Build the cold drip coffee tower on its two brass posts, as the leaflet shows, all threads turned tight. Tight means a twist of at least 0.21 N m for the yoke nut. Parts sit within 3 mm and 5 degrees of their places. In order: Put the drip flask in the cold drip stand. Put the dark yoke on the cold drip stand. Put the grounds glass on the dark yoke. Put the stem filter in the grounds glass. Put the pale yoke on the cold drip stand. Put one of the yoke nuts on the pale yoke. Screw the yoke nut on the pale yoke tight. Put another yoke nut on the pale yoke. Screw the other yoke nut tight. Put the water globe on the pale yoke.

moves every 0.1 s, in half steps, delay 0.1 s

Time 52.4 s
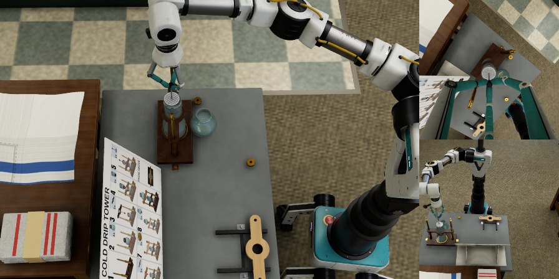C564 R478821458501600502599499516008t500490698i510506698m492505699e562769479

R503508497
R502506498
hold
hold
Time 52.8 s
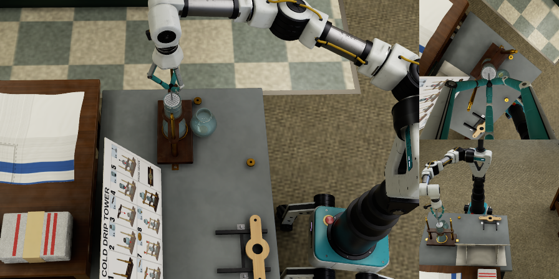C564 R478823458501600502599498516008t500490698i510506698m492505699e562770479

R505498497
hold
hold
hold
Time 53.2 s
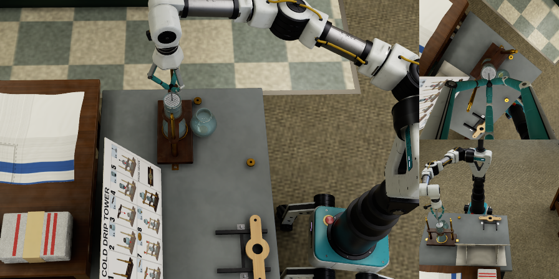C564 R478824458501600502599499516008t500490698i510506698m492505699e562770480

Rt501517494i478485489m522486489
hold
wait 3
R505512497
R505530497
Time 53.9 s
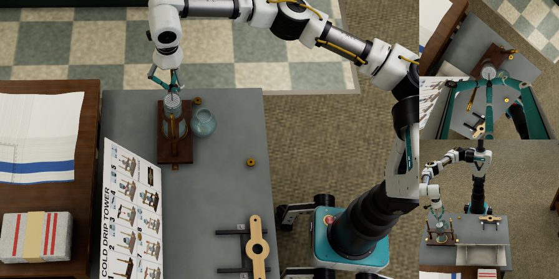C564 R478824458501600502599499516008t500490698i510505698m492505699e562770480

R505552497
R502564498
R502568498
R503564497
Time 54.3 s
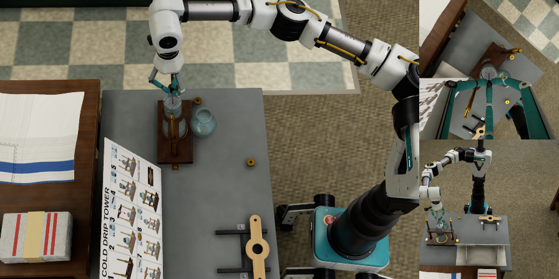C564 R478832457501600502599498516008t500490698i510505698m492505699e562775482

R503552497
R503536497t501516494m521486490
hold
hold
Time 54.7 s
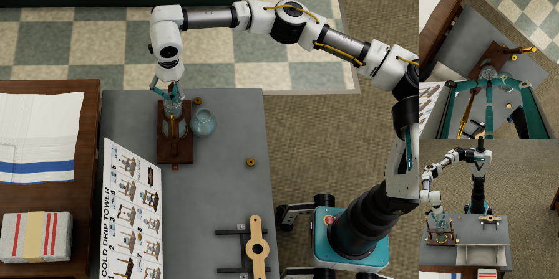C564 R478840457501600502599498516008t500490698i510505698m492505699e563778483

R502500498
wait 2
Rt500509497i489492495m511493495
Rt500499500i500500501m501500500
Ri501500500m499500500
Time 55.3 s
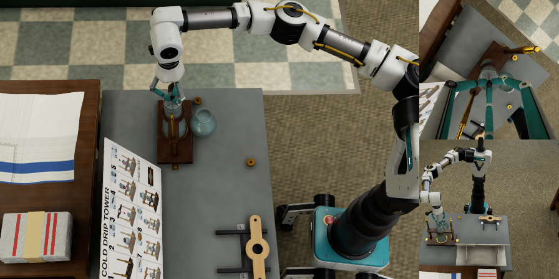C564 R478840457501600501599499516010t500489699i510506699m491505699e563778483

Rt500499500i501501500m499501500
Rt500499500i501501499m499501500
Rt500498500i502501500m498501500
Rt500493500i506503500m493503500
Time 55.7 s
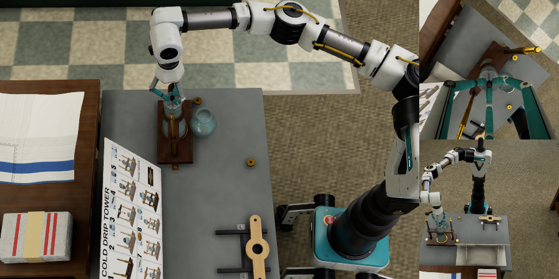C564 R478841458501600502599498516014t500486699i512507699m489507699e563779483

Rm494503500
hold
Rm498501500
Rt500499501i500500501
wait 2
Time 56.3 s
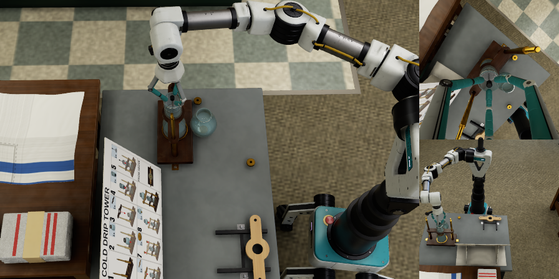C564 R478841458501600502599499516028t500479700i518510700m482510699e563779483

hold
R507480495
R514466493t500498500i502502500m498502500
R539458484t500492500i507505500m493504500
R565468476500502500500t500487500i512507500m489507500
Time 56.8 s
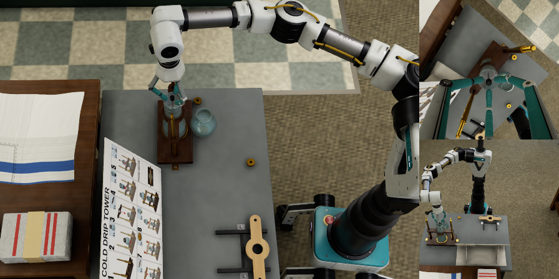C564 R480837457501600502599499516035t500476700i520512700m479512699e563777484

R593496462t500485500i514508500m486508500
R614524452t500484500i515508500m486508500
R621548438498504498500t500484500i515508500m485508500
R619558427t500484500i514508500m485508500
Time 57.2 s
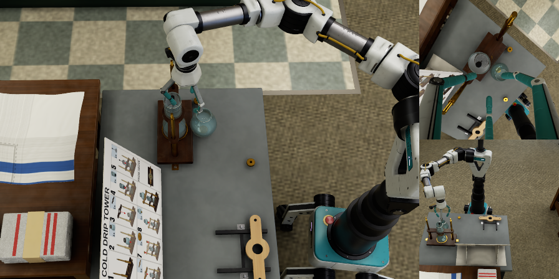C564 R495839451500600502599499515078t500454700i540523700m461522699e570780495

R610562413498504500500m490506500
R599562400498504500500
R584558384498504500500
R570552373499506498500
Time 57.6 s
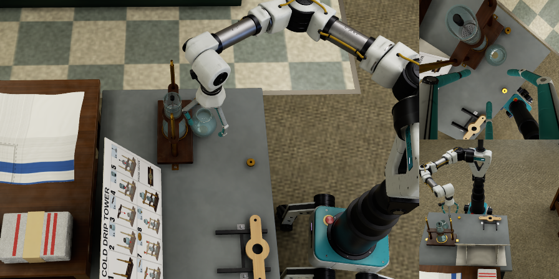C564 R511849436500600501599500513099t500444700i548528700m451528699e573786498

R560548364e464524451
R555546361500506500500
R556550363
R558552366498504502500
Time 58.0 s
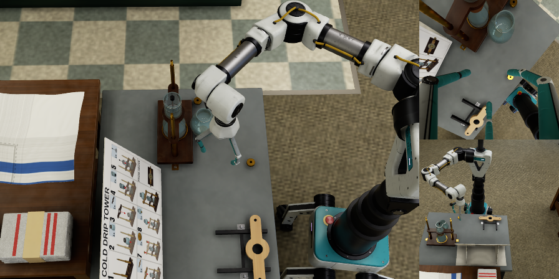C564 R520857415500600501600499510099t500444700i548528700m451528699e566790489

R561556368498504500500
R561556368498506500500
R561554368
R561554368500504502500
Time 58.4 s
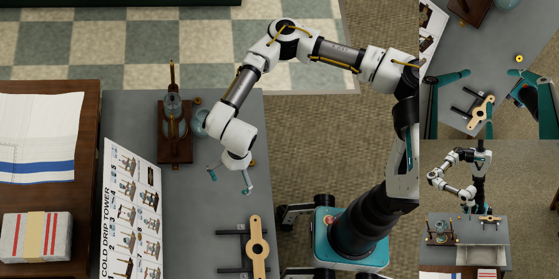C564 R529866395501600501600499507099t500444700i548528700m451528699e560795477

R562554366500504502500
R560552366498504502500
R560552366498504500500
R557552367
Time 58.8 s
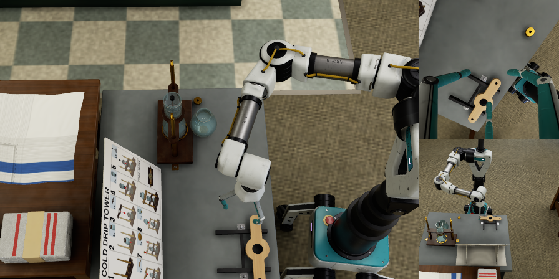C564 R537873377500600501600500505099t500444700i548528700m451528699e557800465

R554550373
R550546382500502502500
R540538409
R529528435
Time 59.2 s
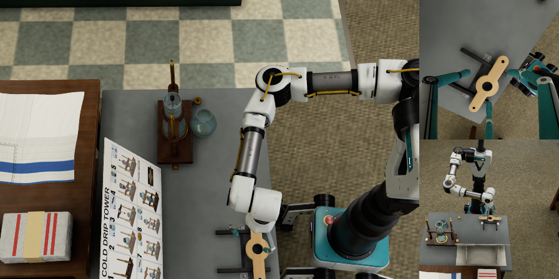C564 R546882356500600501600500504099t500444700i548528700m451528699e554806444

R517516463
hold
hold
hold
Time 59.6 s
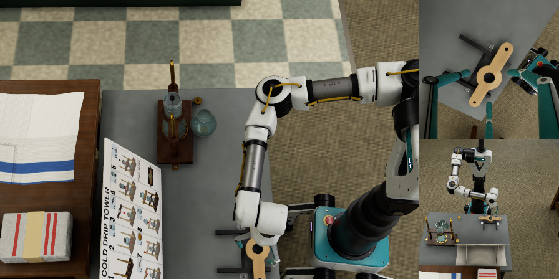C564 R548884351500600500600500504099t500444700i548528700m451528699e554808440

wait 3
R500500500
hold
hold
R500512498
R502526498
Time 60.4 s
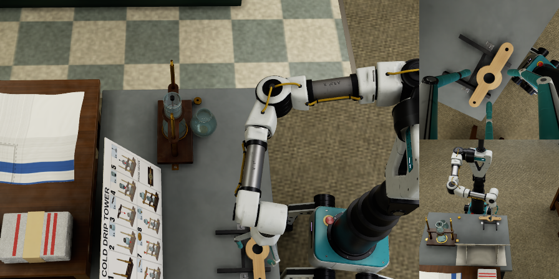C564 R547885352500600500600500504099t500444700i548528700m451528699e554808440

R504546499
R504556499498500500500
R502554498
R502542498
